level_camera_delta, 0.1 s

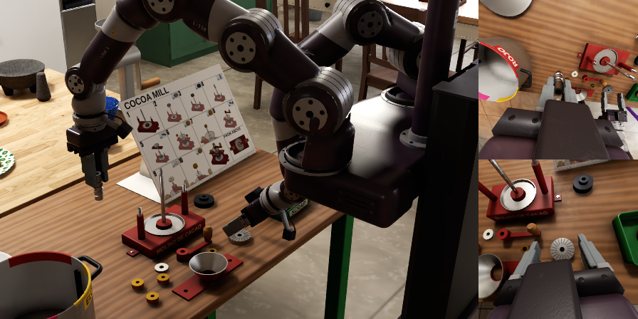R 3 872 1369, -59 70 41, 57 0 82, 76. L -302 668 1223, 0 100 0, 65 0 76, 20. Base. Camera 1786, 0 45 89, 100 0 0

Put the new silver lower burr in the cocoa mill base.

R500523505500500500500 L500500501500500500492 B500500500
